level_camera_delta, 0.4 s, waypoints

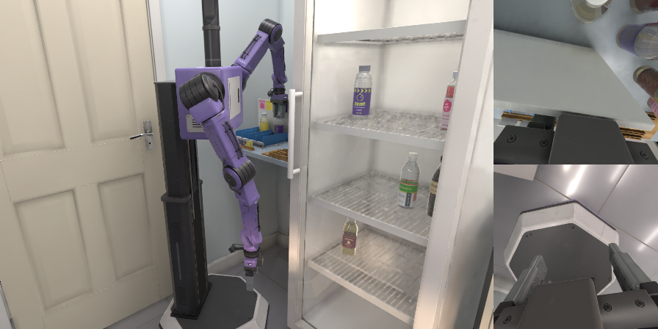R 5 872 1130, 0 100 0, -18 0 -98, 94. L 178 283 1801, 0 100 1, 64 1 -77, 44. Base. Camera 1341, -1 30 95, 100 2 0

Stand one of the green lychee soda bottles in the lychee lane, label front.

R500500500 L510475489500503500506 B500500500
